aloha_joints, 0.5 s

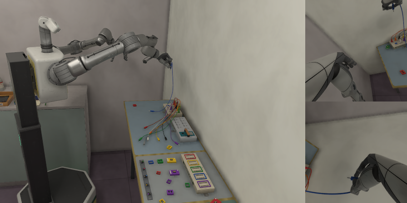R joints 111 40 -108 66 -119 45 -161, 872 -159 358, 51 -59 -62, 79 60 9, 0, tips 18 40 122, 20 60 124, 7 49 67, -11 47 59. L joints 63 60 -39 124 59 -97 66, 636 225 334, 0 0 -100, -100 0 0, 104, tips 9 10 133, 25 -112 135, 7 -113 135, -11 -113 131. Torso joints 747. Base. Camera -235 -1563 901, 51 75 -42, 84 -54 5
[1.092, 1.044, -0.686, 2.162, 1.030, -1.695, 1.151, 1.00, 0.009, 0.010, 0.133, 0.025, -0.112, 0.135, 0.007, -0.113, 0.135, -0.011, -0.113, 0.131, 1.938, 0.701, -1.885, 1.145, -2.075, 0.787, -2.811, 0.00, 0.018, 0.040, 0.122, 0.020, 0.060, 0.124, 0.007, 0.049, 0.067, -0.011, 0.047, 0.059, 0.747, 0.000, 0.000, 0.000]

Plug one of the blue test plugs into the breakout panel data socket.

[1.092, 1.045, -0.686, 2.164, 1.030, -1.695, 1.152, 1.00, 0.009, 0.010, 0.133, 0.025, -0.112, 0.135, 0.007, -0.113, 0.135, -0.011, -0.113, 0.131, 1.949, 0.714, -1.876, 1.160, -2.061, 0.797, -2.799, 0.00, 0.019, 0.051, 0.118, 0.021, 0.049, 0.118, 0.007, 0.049, 0.067, -0.011, 0.047, 0.059, 0.747, 0.000, 0.000, 0.000]
